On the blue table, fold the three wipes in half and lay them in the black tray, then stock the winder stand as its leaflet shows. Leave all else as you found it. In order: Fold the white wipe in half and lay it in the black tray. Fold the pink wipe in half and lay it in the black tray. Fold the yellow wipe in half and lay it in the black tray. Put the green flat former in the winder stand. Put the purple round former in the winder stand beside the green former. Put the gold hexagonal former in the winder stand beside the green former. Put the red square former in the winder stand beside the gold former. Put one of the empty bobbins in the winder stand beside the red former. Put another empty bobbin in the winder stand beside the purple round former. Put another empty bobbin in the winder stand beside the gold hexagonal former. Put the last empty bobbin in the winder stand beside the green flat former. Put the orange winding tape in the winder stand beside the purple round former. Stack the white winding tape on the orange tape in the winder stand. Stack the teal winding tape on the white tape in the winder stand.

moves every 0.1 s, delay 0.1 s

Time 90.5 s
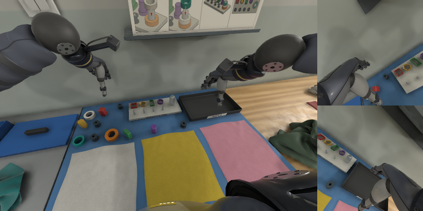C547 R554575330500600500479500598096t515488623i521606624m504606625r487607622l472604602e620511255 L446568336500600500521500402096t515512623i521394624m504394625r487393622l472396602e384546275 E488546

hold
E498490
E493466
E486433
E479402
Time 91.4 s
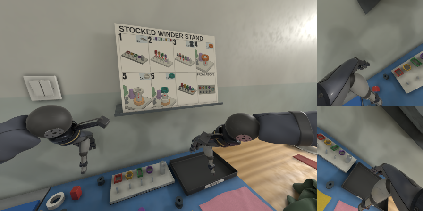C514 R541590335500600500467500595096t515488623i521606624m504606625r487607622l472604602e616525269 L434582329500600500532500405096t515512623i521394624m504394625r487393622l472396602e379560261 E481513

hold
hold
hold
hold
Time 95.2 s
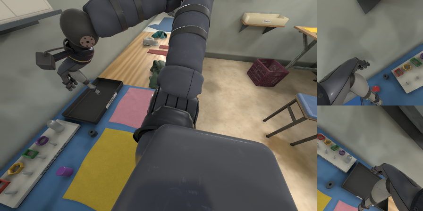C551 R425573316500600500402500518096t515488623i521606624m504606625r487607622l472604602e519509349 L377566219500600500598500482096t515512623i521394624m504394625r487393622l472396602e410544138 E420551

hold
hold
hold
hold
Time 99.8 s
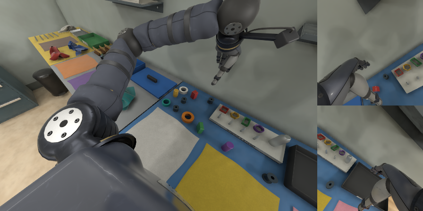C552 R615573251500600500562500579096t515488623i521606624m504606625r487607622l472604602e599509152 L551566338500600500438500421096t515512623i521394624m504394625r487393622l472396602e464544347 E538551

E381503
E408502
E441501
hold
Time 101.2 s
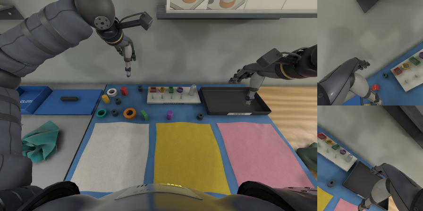C553 R575573316500600499500501600096t515488623i521606624m504606625r487607622l472604602e624508229 L471566346500600499500499400096t515512623i521394624m504394625r487393622l472396602e397543299 E500552

B453500500
B446500500
B441500500
B438500499
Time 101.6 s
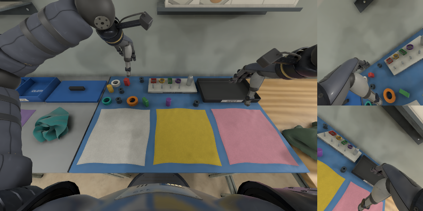C553 R575573316500600500500500600096t515488623i521606624m504606625r487607622l472604602e624508232 L471565346500600500500500400096t515512623i521394624m504394625r487393622l472396602e397543302 E500552

B438500499
B441500500
B447500500
B455500500
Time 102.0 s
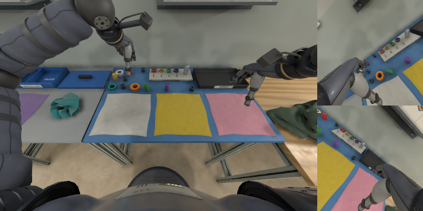C552 R575573317500600500500500600096t515488623i521606624m504606625r487607622l472604602e624508233 L471565346500600500500500400096t515512623i521394624m504394625r487393622l472396602e397543303 E500552

B465500500
B476500500
B488500500
hold
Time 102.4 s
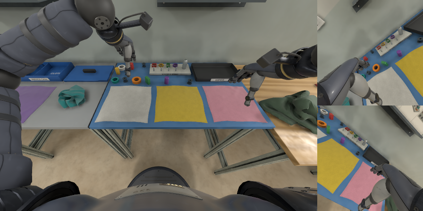C552 R575573317500600500500500600096t515488623i521606624m504606625r487607622l472604602e624508231 L471565346500600500500500400096t515512623i521394624m504394625r487393622l472396602e397543300 E500552

hold
hold
hold
hold
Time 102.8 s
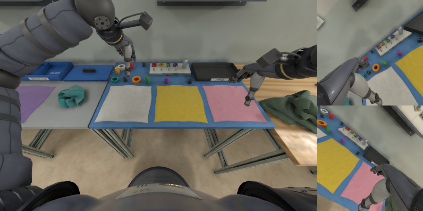C553 R575573316500600500500500600096t515488623i521606624m504606625r487607622l472604602e624508229 L471565346500600500500500400096t515512623i521394624m504394625r487393622l472396602e397543299 E500552

hold
L500501501
R500501500e501496502 Le499498500
Re501493503
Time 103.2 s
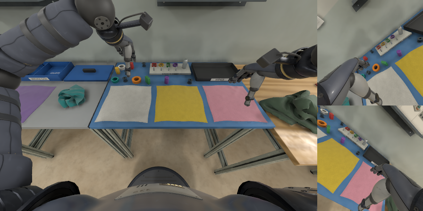C553 R575573316500600500500500600096t515488623i521606624m504606625r487607622l472604602e624508229 L471566346500600500500500400096t515512623i521394624m504394625r487393622l472396602e397543299 E500552

Re501493503 Le498496499
Re501493504 Le498496499
Re502490505 L500501500e498494499
Re502489506 Le498493499
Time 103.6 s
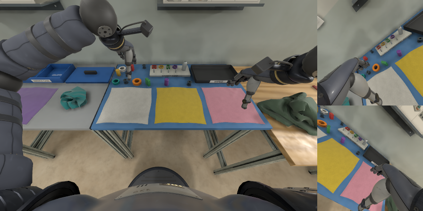C552 R575578316500600500500500600096t515488623i521606624m504606625r487607622l472604602e624510231 L471570346500600500500500400096t515512623i521394624m504394625r487393622l472396602e397546299 E500552

Re502488506 Le498493499
Re502488507 Le498493499
Re503488508 Le497492499
R500501500e504488509 Le497490499
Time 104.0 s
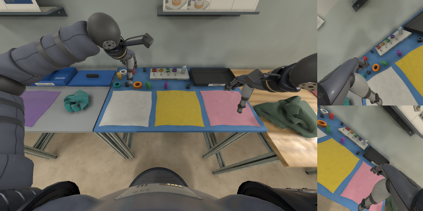C552 R575585316500600500500500600096t515488623i521606624m504606625r487607622l472604602e625511233 L471577346500600500500500400096t515512623i521394624m504394625r487393622l472396602e396550299 E500552

Re504489510 Le497490499
Re505490510 Le498491499
Re505491510 Le498491499
Re505492510 Le498490499
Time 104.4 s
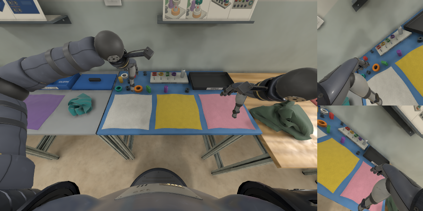C552 R575593316500600500500500600096t515488623i521606624m504606625r487607622l472604602e627515238 L471586346500600500500500400096t515512623i521394624m504394625r487393622l472396602e395554298 E500552

Re505493510 Le498490499
Re506494510 Le498490499
Re506495510 Le498490499
Re506495510 Le499490498
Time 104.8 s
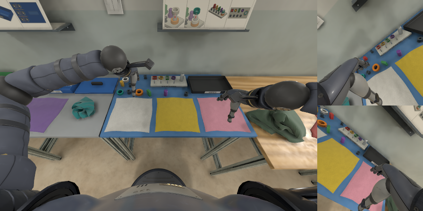C552 R575602316500600500500500600096t515488623i521606624m504606625r487607622l472604602e630520242 L471594346500600500500500400096t515512623i521394624m504394625r487393622l472396602e394558298 E500552

Re505495510 Le499490498
Re505495509 Le499489498
Re504495509 Le499489498
R500499500e504495509 Le499489498
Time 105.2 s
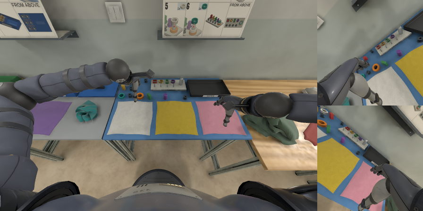C552 R575612316500600500500500600096t515488623i521606624m504606625r487607622l472604602e632527246 L471604346500600500500500400096t515512623i521394624m504394625r487393622l472396602e394563297 E500552

Re503494509 Le499489498
Re502492509 Le500488498
Re501492508 Le500490499
Re501494507 Le500492499
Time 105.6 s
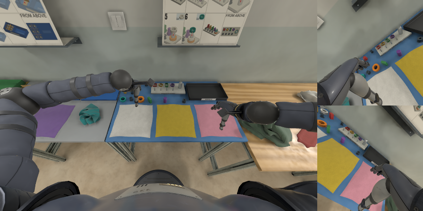C552 R575621316500600500500500600096t515488623i521606624m504606625r487607622l472604602e633534251 L471613346500600500500500400096t515512623i521394624m504394625r487393622l472396602e393567296 E500552

Re500495506 L500499500e500494499
Re500495505 Le500494499
hold
R500499500e500496503 Le500496499
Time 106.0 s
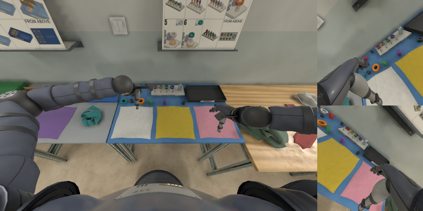C552 R575626316500600500500500600096t515488623i521606624m504606625r487607622l472604602e633536254 L471618346500600500500500400096t515512623i521394624m504394625r487393622l472396602e393569296 E500552

Re500496503
hold
hold
hold
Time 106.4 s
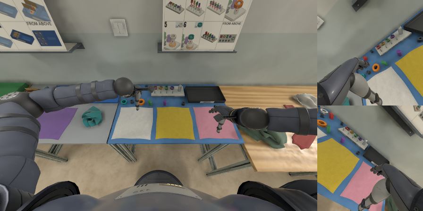C552 R575628317500600500500500600096t515488623i521606624m504606625r487607622l472604602e633537255 L471620346500600500500500400096t515512623i521394624m504394625r487393622l472396602e394570296 E500552

L493503498500501500500t500499500i500501500m500502500r500502500l500501501
L485508496500502499500t500490501i500510501m500510500r500510500l500507504
L477513494500503499500t500489501i500513501m500512500r500512500l500508504
L473516493500504499500t500485501i500514501m500512500r500512500l500508504
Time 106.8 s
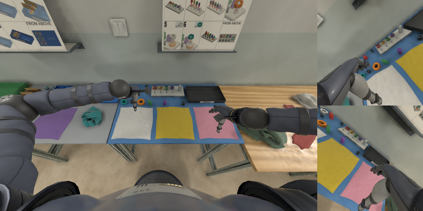C552 R575628316500600500500500600096t515488623i521606624m504606625r487607622l472604602e633537254 L467623345501600500498500400091t515506624i521401625m504400625r488399622l472399604e390571293 E500552

L471518493500504499500t500487500i500512500m500512500r500512500l501509504
L471518493500503499500t500487500i500512500m500512500r500512500l501507503
L471517492500504498500t500495500i500510500m500512500r500512500l501510502
L471517493500504498500t500495500i500505500m500505500r500505500l500506501e481496474
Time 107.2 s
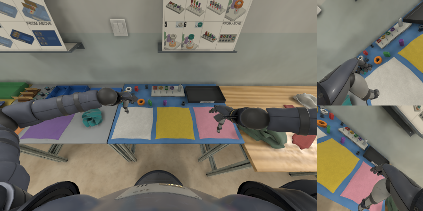C552 R575628316500600500500500600096t515488623i521606624m504606625r487607622l472604602e633537254 L454631342502600500492500400060t515491624i521417626m504415625r488415622l473410609e380572282 E500552

L471518493500504499500t500501500i500500499m500501500r500504500l500505500e483496475
L471517493500504499500t500493500i500503500m500501500l499503500e485495476
L473516493500503499500t500498500i500501500m500502500l500502500
L477514495500503499500t500496500i500503500l500502500
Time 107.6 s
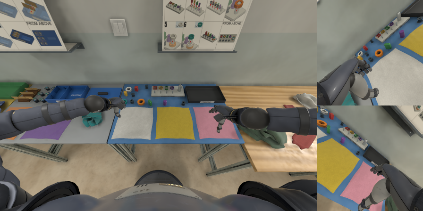C552 R575628316500600500500500600096t515488623i521606624m504606625r487607622l472604602e633537254 L441639339504600499486500401052t515487624i521421625m504419625r488420622l472417610e372571270 E500552

L483511496t500489499i500506500m500505500
L488507497500501500500t499500500i500499500m500501500
L494503498t500502500
Lm500498500
